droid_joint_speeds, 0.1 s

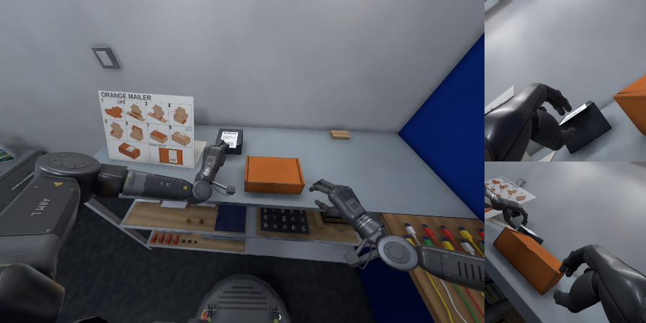R joints 75 87 -122 133 110 39 -46, 377 -242 931, 63 31 -71, 64 31 70, 31, tips 15 23 124, 24 70 125, 6 70 125, -10 40 66, -21 39 60. L joints 79 32 -120 99 -40 -70 129, 586 83 931, 82 -20 -53, -52 12 -85, 29, tips 15 -25 124, 24 -69 126, 6 -69 125, -10 -40 66, -22 -39 59. Torso joints 311. Base. Head 1 45. Camera 86 0 1403, 69 1 -73, 2 -100 0

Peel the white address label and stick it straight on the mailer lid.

[0.00, 0.00, 0.00, -0.01, 0.00, 0.00, 0.01, 0.67, 0.000, 0.000, 0.000, 0.000, 0.000, 0.000, 0.000, 0.000, 0.000, 0.000, 0.000, 0.000, 0.000, 0.000, 0.000, -0.02, -0.18, 0.11, -0.42, 0.05, 0.26, 0.10, 0.69, 0.000, 0.000, 0.000, 0.000, 0.000, 0.000, 0.000, 0.000, 0.000, 0.000, 0.000, 0.000, 0.000, 0.000, 0.000, 0.000, 0.000, 0.000, 0.00, 0.00, 0.00]
